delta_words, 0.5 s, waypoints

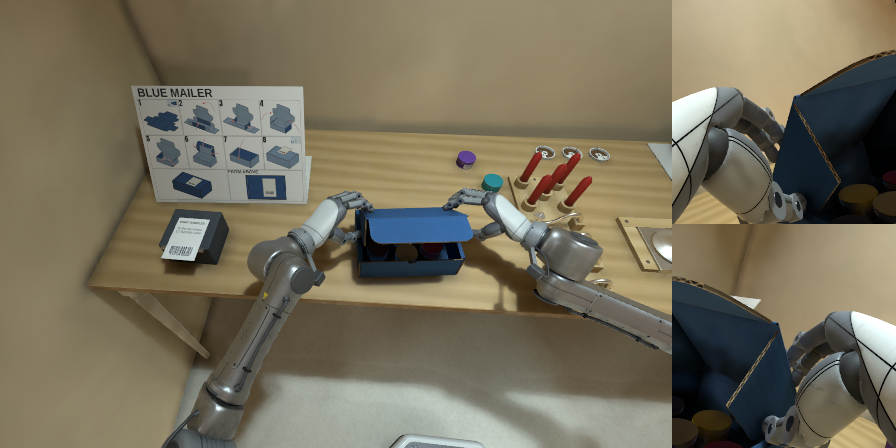R 262 633 472, -68 66 32, -33 -67 66, 41, tips 14 24 134, 25 82 135, 6 80 135, -12 76 132. L 50 634 467, 67 65 36, -30 68 -68, 43, tips 14 -23 134, 25 -83 136, 6 -81 136, -11 -82 132. Base. Camera 743, -1 81 59, 100 1 0

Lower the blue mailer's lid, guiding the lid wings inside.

R right 9 up 24 near 5 tipaway 0 open 8t499493500i500503500m500505500r500507500 L down 3 away 1 tipaway 0 open 1t499503501i499505499m500501499r500499500 B500500500
